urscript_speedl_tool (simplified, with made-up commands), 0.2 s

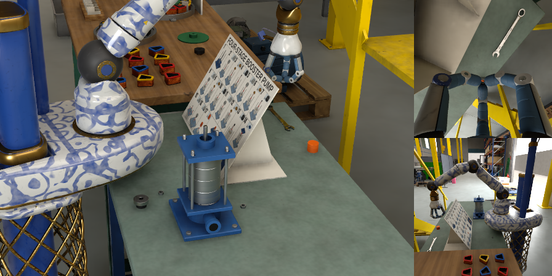R 234 781 1825, 0 100 0, 96 0 29, 8, tips 0 -12 132, 10 6 131, -10 5 131. Base. Camera 958, 1 47 88, 100 -2 0

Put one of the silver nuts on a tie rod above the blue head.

speedl(in_tool([-0.168, -0.026, -0.163, 0.00, 0.00, 0.00]), a=5)
rq_move(255)
set_thumb([0.000, 0.000, 0.000])
set_index([0.000, 0.000, 0.000])
set_middle([0.000, 0.000, 0.000])
set_base([0.000, 0.000, 0.00])
